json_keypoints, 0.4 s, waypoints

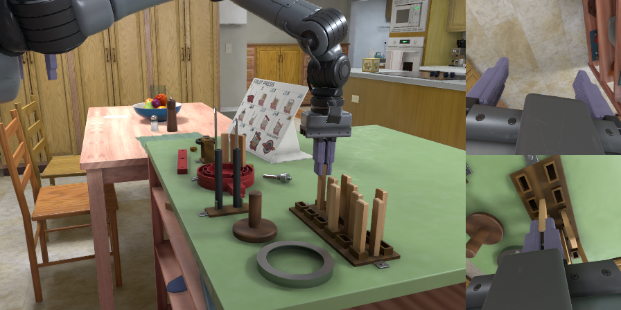R 238 -721 120, -1 0 -100, 34 -94 0, 8. L 387 63 298, 0 0 -100, 0 -100 0, 94. Base. Camera -613 -698 380, 94 19 -27, 20 -98 0
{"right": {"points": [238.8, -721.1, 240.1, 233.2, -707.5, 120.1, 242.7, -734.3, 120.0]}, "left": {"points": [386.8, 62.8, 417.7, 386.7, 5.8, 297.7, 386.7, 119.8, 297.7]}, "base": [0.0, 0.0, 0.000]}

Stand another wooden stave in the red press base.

{"right": {"points": [277.4, -686.0, 304.7, 273.4, -676.0, 184.7, 280.0, -695.3, 184.6]}, "left": {"points": [386.8, 62.5, 418.0, 386.7, 5.5, 298.0, 386.8, 119.5, 298.0]}, "base": [0.1, 0.1, 0.000]}
